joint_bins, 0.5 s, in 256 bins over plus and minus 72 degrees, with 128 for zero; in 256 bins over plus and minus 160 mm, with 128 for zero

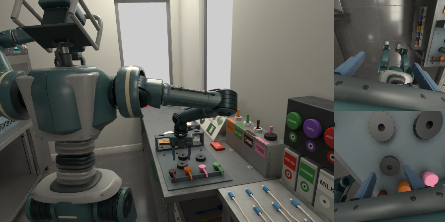R joints 22 81 -55 120 64 -67 41, 301 -366 62, 0 0 -100, 0 -100 0, 64. L joints 142 41 -102 112 134 -97 70, 322 144 487, 0 0 -100, 0 -100 0, 110. Torso joints 478. Base. Camera -680 -394 595, 96 9 -28, 8 -100 -5

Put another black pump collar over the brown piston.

129 125 123 124 125 131 128 148 128 128 128 128 128 128 128 255 128 128 128 128
